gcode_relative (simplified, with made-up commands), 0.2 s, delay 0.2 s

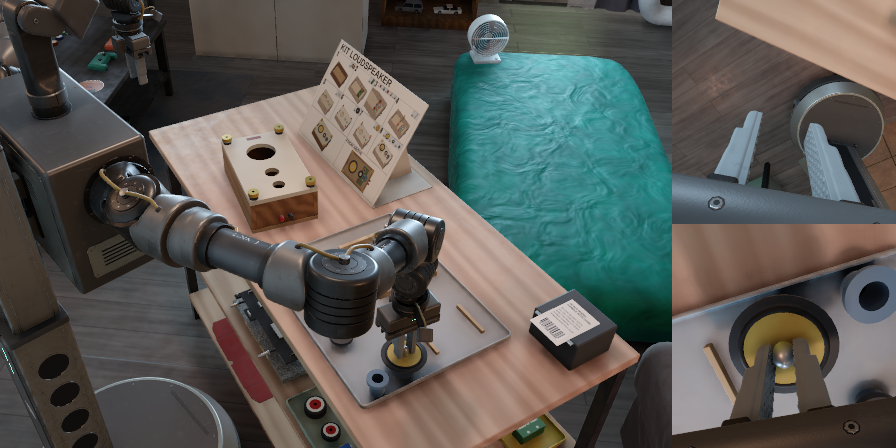R 393 -567 863, 0 0 -100, -97 26 0, 17. L 401 399 1052, 0 0 -100, -3 -100 0, 36. Base. Camera -285 -1124 1892, 51 57 -64, 75 -66 1

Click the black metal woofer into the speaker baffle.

T1 G91 G1 X-0.6 Y-0.1 Z14.0 A0.0 B0.0 C0.0 S0.1
